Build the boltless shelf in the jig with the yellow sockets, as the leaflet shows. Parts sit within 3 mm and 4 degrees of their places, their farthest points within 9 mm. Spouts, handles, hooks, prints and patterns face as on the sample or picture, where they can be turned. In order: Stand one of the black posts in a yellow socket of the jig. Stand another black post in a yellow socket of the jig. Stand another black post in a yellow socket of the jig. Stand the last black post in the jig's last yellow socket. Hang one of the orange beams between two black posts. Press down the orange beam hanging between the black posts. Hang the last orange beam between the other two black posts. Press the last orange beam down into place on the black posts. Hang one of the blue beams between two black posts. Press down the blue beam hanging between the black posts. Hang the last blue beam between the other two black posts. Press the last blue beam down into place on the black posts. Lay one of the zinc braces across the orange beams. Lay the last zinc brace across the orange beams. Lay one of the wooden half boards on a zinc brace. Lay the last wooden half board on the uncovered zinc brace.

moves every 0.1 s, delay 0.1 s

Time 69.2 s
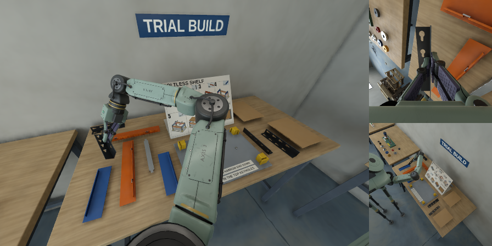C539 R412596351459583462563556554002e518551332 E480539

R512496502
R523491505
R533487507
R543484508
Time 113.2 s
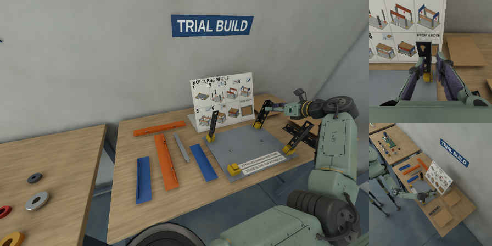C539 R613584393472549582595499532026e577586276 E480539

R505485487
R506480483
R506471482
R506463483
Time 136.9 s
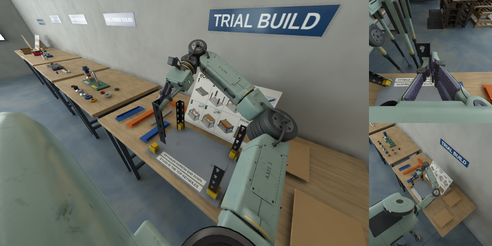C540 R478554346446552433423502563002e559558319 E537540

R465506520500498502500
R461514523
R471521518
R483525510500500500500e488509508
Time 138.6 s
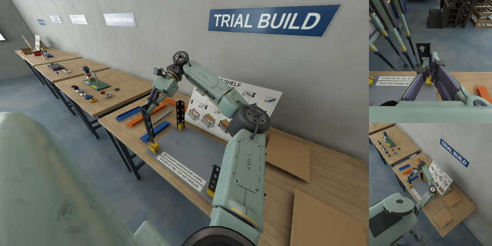C540 R463565355447551432421501562002e547558326 E537540

hold
hold
hold
hold
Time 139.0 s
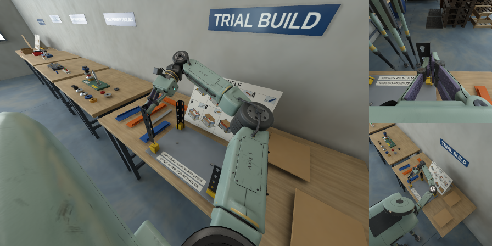C540 R463565355447551432422501562002e547557326 E537540

hold
hold
hold
hold
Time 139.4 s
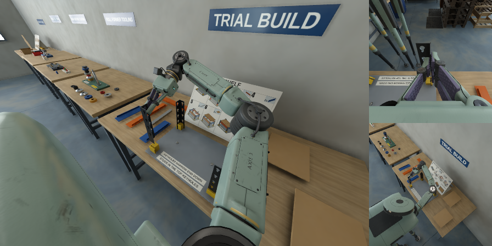C540 R463565355447551432421501562002e547557326 E537540

hold
Re500492498
Re500480494
Re499473492
Re497471491
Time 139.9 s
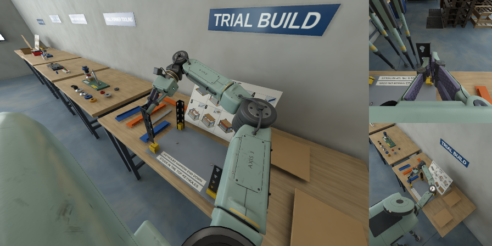C540 R463565355447551432421501562002e547551324 E537540

Re495472491
hold
Re498491497
hold
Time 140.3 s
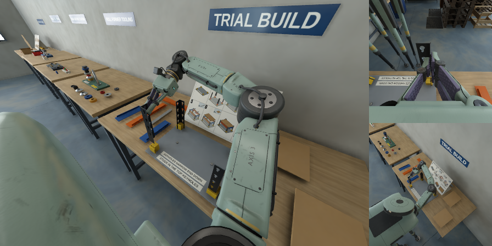C540 R463565355447551432421501562002e546543322 E537540

hold
hold
R500503500
R500506501499500501500e503510503
R500508501e504514504
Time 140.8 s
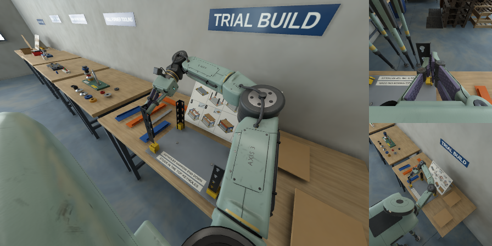C540 R463565355447551432421501562002e546544322 E537540

R500507501499500501500e504514504
Re502508502
hold
hold
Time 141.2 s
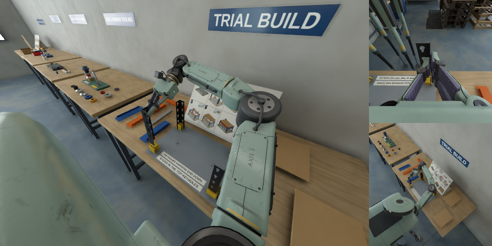C540 R463568355447550432421500562002e547548323 E537540

hold
R500500500
hold
R499500500
hold
R499500500
hold
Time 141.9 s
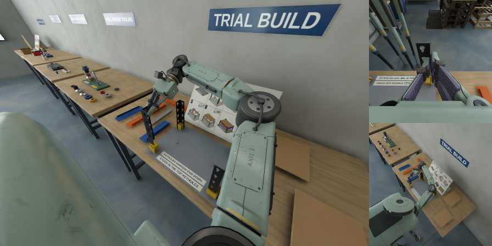C540 R463568355447550432421500562002e547548323 E537540

hold
R499504500
R498509500
R498512500500500501500
R498512500
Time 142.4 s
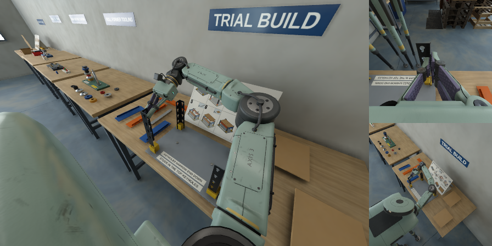C540 R462570355446550432421500562002e547549324 E537540

R500510501
R503506501
R505502501
R506500500
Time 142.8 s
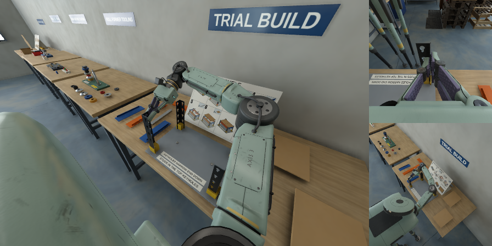C540 R463574356446550432421500562002e548551324 E537540

R505500500
hold
R502503500500500499500
R501505500
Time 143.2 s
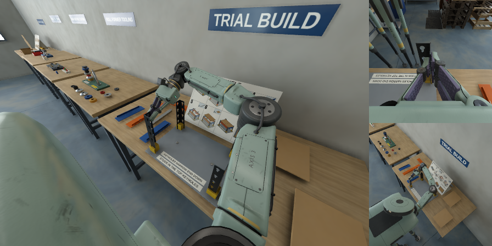C540 R464574356446550432422499562002e549551323 E537540

R499510500
R497512500
R497513500e499502501
R498513500
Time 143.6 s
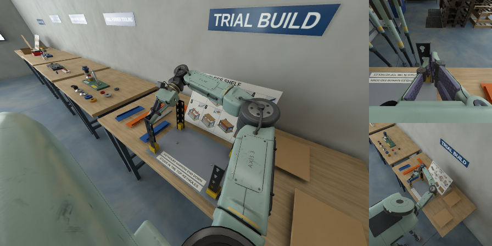C540 R464578356446550432422500562002e549553324 E537540

R499512500
R499511500
hold
hold
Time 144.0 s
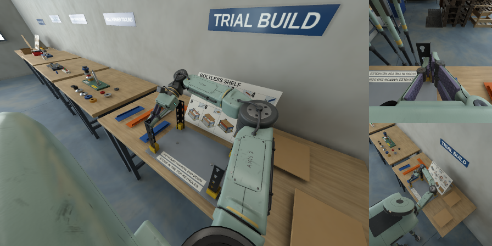C540 R463583356446550432422500562002e549555325 E537540

R500503499501500500520
hold
hold
R500500501500500500500
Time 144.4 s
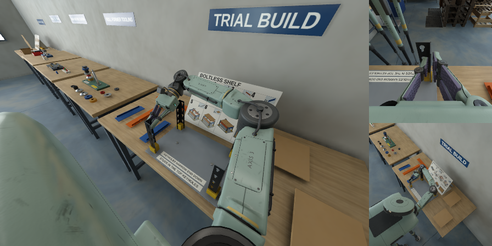C540 R463583355446550432422499562018e550555324 E537540

hold
R500500500
hold
hold
hold
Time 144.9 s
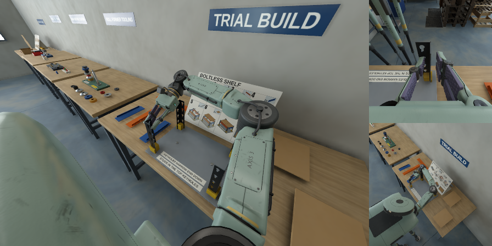C540 R463583356446550432422499562026e550555324 E537540

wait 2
R502497503500500500488
R505492507
R508485511
R511479514
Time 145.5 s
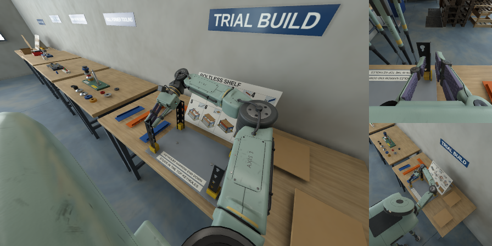C540 R465581357446550432422500562019e549555324 E537540

R511472514e489488502
R511465512500501499500e488484501
R509461506499502497500e491481497
R509460499498505494500e496477494
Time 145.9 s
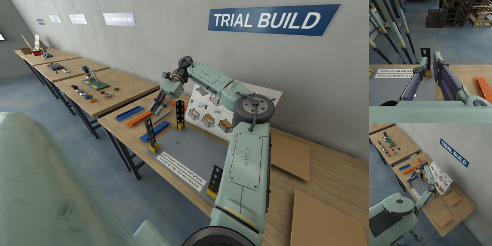C540 R470566363446551433423501563014e544548325 E537540

R511467491496509489500e507475487
R514475484494513483500e517480482
R518483480493516479500e525488480
R519489479492519478500e528494480
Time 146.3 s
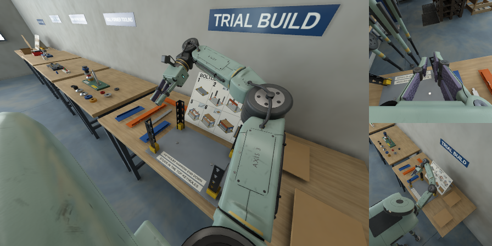C540 R474556358446557437434518573014e548541320 E537540

R521491479492520478500e528497479
R522491480492521477500e525498480
R521492482493520479500e522499482
R518494485494519481500e518499485
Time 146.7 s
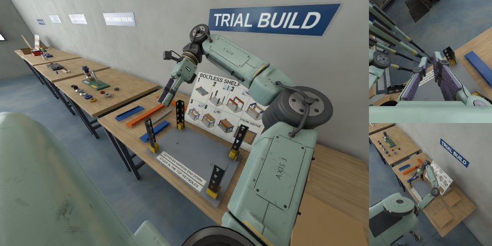C540 R483552350449567446467543584014e559539311 E537540

R514497489495514486500e512501490
R510498493496509491500e506499494
R505499497498505495500
hold
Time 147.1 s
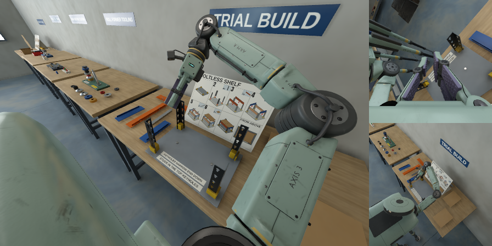C540 R488550345452573451492552585014e565538306 E537540

hold
hold
hold
B499502500
B498506500
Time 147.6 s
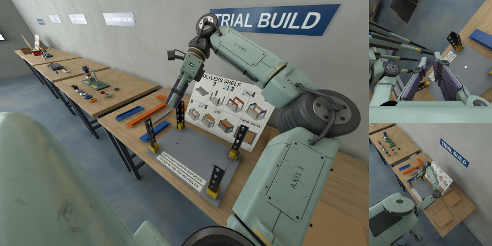C540 R488550345452573451493552585014e564538306 E537540

B496511500
B494516501
B492520501
B490523500
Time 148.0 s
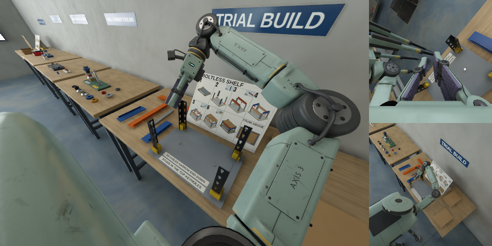C540 R488550345452573451492552585014e563538306 E537540

B488527500
B487530500
B486533500
B485536500
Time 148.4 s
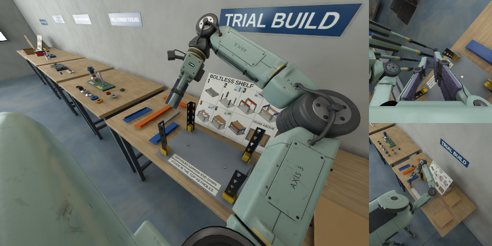C540 R488550345452573451492552585014e564538306 E537540

B484540500
B483542500
B483543500
B482545500
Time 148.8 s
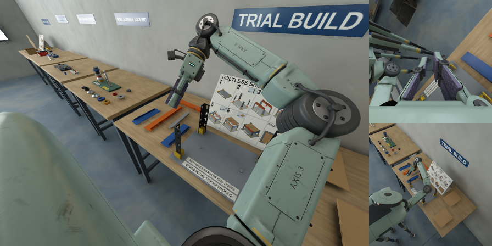C540 R488550345452573451492552585014e562538306 E537540

B481547500
B480546501
B481546500
B481545500
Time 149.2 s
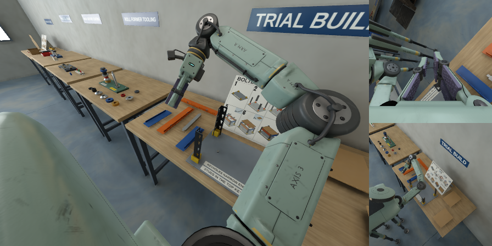C540 R488550345452573451492552585014e562538306 E537540

B482545500
B482543501
B482543500
B483541500
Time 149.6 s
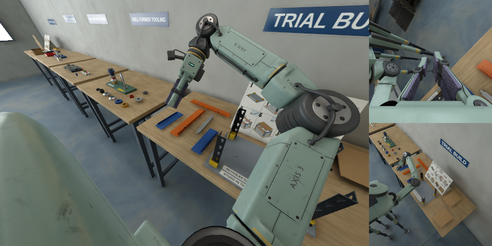C540 R488550345452573451492552585014e564538306 E537540

B484539500
B486535500
B487532500
B488529500
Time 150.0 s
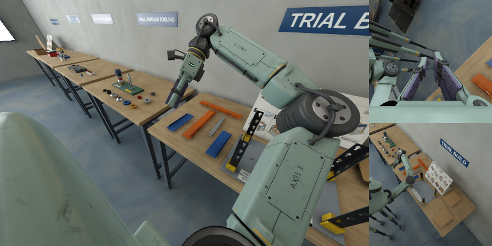C540 R488550345452573451492552585014e564538306 E537540

B490525500
B491521500
B493517500
B495512500
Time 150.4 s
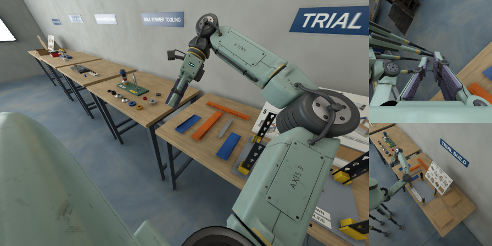C540 R488550345452573451492552585014e565538305 E537540

B497508500
hold
hold
hold
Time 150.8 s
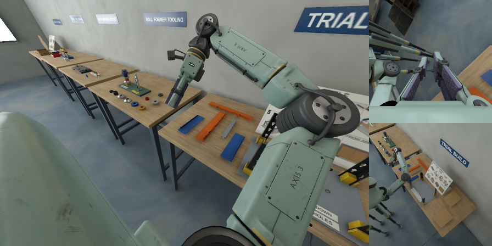C540 R488550345452573451492552585014e565538305 E537540

hold
hold
E499500
E486499
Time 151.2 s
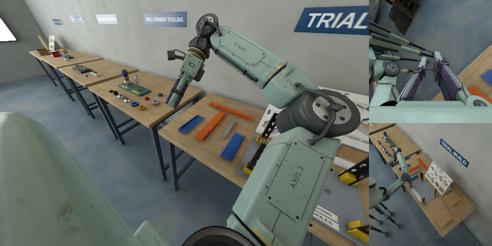C540 R488550345452573451492552585014e565538306 E537540

E459497
E424495
E394493
E377492
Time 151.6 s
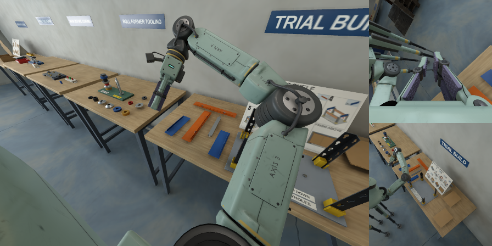C539 R468551342462573443477552582014e551538316 E527540

E380492
E401494
E438496
hold
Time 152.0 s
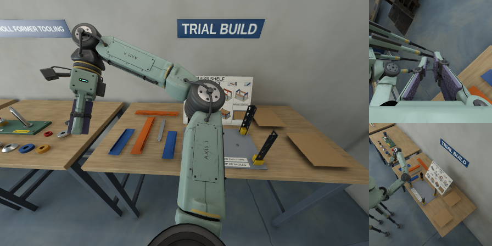C538 R419551314494573432440552561014e504539332 E498538

hold
hold
hold
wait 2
R500499500501503497500e499502501
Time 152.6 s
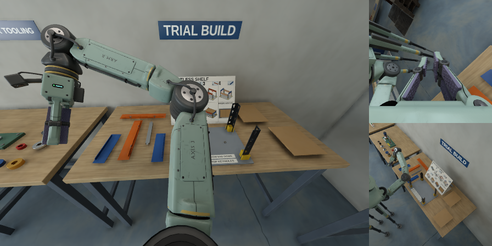C537 R416551311497573432438552559014e500539332 E496538

R500497500503507494500e498502501
R500495500505512490500e499496498
R500494501507517486500e499491495
R501493502509521483500e498489495
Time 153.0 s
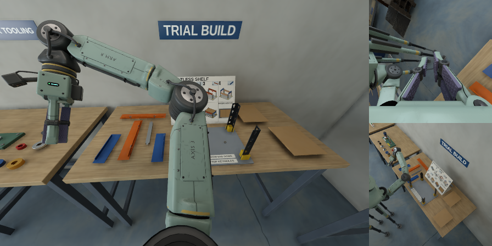C537 R416550311496576435448554566014e500539332 E496538

R501494504509523482500e499489494
R501495507509524483500e498491495
R501497510510526484500e498494496
R502499514510527485500e500493496
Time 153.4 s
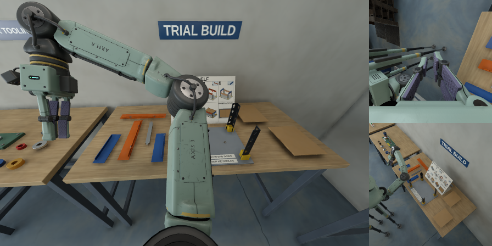C537 R417547313497585447491552585014e499534329 E496538

R503501517510527485500e501493496
R504504521510527486500e503493496
R504508525510527488500e504493496
R505512531510528489500e505498499
